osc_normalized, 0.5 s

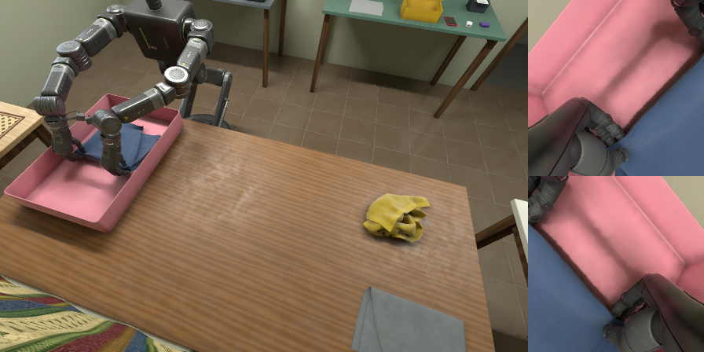R 702 -72 32, -28 -7 -96, 93 22 -29, 4, tips 17 36 124, 21 55 127, 5 56 126, -14 56 123, -30 57 111. L 703 126 31, -29 6 -96, -94 18 30, 6, tips 17 -36 124, 22 -58 127, 4 -58 127, -13 -56 122, -29 -57 111. Base. Camera 1121 851 870, -55 -16 -82, -31 95 2

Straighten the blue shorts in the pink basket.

[0.002, 0.001, -0.001, 0.000, 0.000, 0.000, -0.11, -0.010, -0.149, 0.015, -0.002, 0.116, -0.004, 0.001, 0.070, -0.008, 0.007, 0.060, -0.009, 0.017, 0.089, -0.013, 0.004, 0.000, 0.001, 0.000, 0.000, 0.000, -0.04, -0.006, 0.142, 0.015, 0.000, -0.084, -0.008, 0.003, -0.084, -0.003, 0.007, -0.056, -0.007, 0.014, -0.076, -0.013, 0.000, 0.000, 0.000]
